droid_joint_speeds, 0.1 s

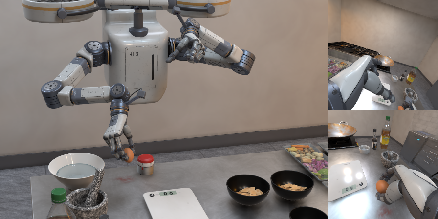R joints 62 44 -68 112 28 -87 114, 533 -142 982, 34 32 -89, 71 -71 2, 36, tips 15 19 124, 24 71 125, 6 71 125, -10 42 56, -22 42 51. L joints 83 46 -44 136 46 -90 115, 444 59 1278, 54 -68 -50, -84 -47 -27, 72, tips 15 12 123, 16 -105 124, 6 -44 75, -10 -40 66, -21 -39 60. Torso joints 600. Camera 2153 -455 1815, -89 24 -38, 25 97 2

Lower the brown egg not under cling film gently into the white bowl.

[0.23, 0.61, -0.07, 0.12, 0.50, -0.01, -0.36, 0.78, 0.000, 0.000, 0.000, 0.000, 0.000, 0.000, 0.000, 0.000, 0.000, 0.000, 0.000, 0.000, 0.000, 0.000, 0.000, 0.01, 0.00, 0.01, -0.01, 0.01, 0.00, 0.00, 0.25, 0.000, 0.000, 0.000, 0.000, 0.000, 0.000, 0.000, 0.000, 0.000, 0.000, 0.000, 0.000, 0.000, 0.000, 0.000, -0.004]
